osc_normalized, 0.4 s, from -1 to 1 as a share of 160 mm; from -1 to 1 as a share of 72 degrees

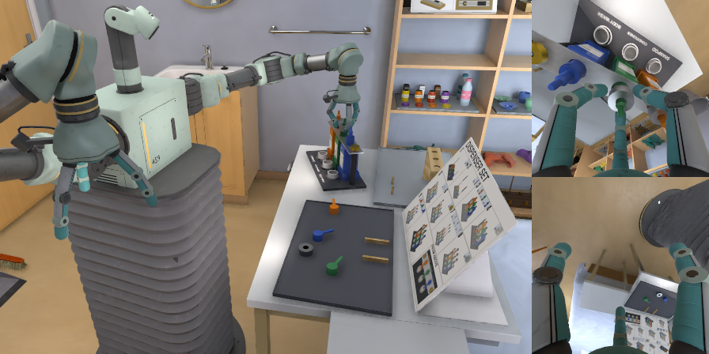R 278 -418 1175, 0 0 -100, 0 100 0, 142, tips 0 -82 147, 71 41 147, -71 41 147. L 465 556 975, 0 0 -100, -100 6 0, 43, tips 0 29 147, 26 -15 147, -25 -14 147. Base. Camera 764 -868 1537, -35 81 -47, 93 38 -2

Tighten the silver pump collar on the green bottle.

[0.000, 0.000, 0.000, 0.000, 0.000, 0.000, -1.00, 0.000, 0.000, 0.000, 0.000, 0.000, 0.000, 0.000, 0.000, 0.000, 0.001, 0.002, -0.004, 0.000, 0.001, -0.097, 0.54, 0.000, 0.000, 0.000, -0.025, 0.015, 0.001, -0.017, -0.008, 0.002, 0.000, 0.000, 0.000]
